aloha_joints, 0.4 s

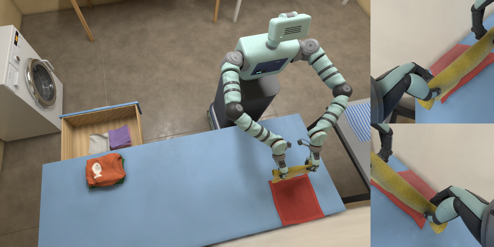R joints 93 39 -95 75 62 -51 98, 677 -85 908, 16 11 -98, 99 -1 16, 11, tips 13 29 104, 18 52 105, 4 53 104. L joints 86 38 -82 74 60 -58 92, 678 75 908, 16 -12 -98, -99 0 -16, 11, tips 14 -29 104, 17 -52 105, 4 -53 105. Torso joints 237. Base. Camera 831 -675 2147, -42 10 -90, 22 97 0
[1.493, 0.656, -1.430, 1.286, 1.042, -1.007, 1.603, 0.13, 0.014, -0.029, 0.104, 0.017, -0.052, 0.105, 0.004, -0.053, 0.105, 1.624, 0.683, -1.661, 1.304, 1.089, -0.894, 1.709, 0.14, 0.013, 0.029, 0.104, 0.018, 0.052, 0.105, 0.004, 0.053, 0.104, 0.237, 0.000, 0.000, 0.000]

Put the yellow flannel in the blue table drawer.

[1.501, 0.761, -1.410, 1.538, 0.996, -1.151, 1.776, 0.01, 0.014, -0.037, 0.101, 0.017, -0.046, 0.104, 0.004, -0.051, 0.104, 1.666, 0.793, -1.660, 1.558, 1.011, -1.018, 1.896, 0.00, 0.013, 0.036, 0.101, 0.017, 0.047, 0.104, 0.004, 0.051, 0.103, 0.237, 0.000, 0.000, 0.000]
